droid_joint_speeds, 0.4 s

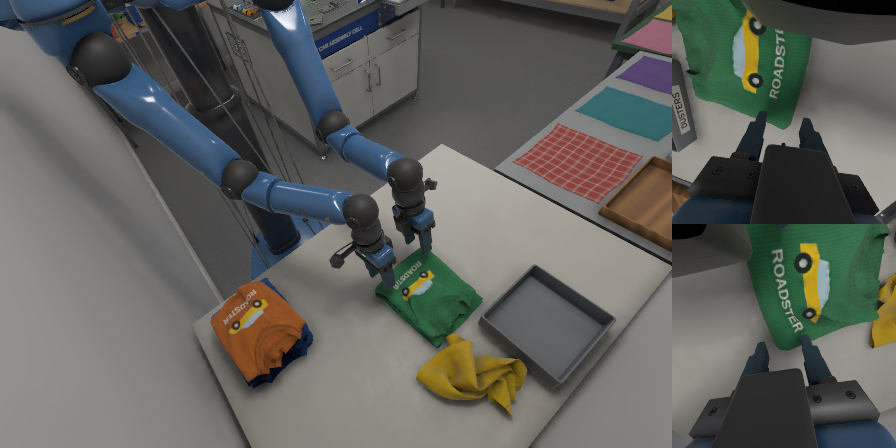R joints -26 36 61 -5 -86 -64, 631 31 63, 21 0 -98, 98 0 21, 48. L joints -6 24 81 -1 -92 -85, 622 168 64, 21 0 -98, -98 0 -21, 48. Torso joints 691. Base. Camera 943 -209 796, -56 28 -78, 61 78 -16

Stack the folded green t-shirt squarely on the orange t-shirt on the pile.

[0.00, -0.01, -0.11, 0.00, 0.12, 0.01, 0.49, 0.00, -0.02, -0.11, 0.00, 0.13, 0.00, 0.49, 0.000, 0.000, 0.000, 0.000]
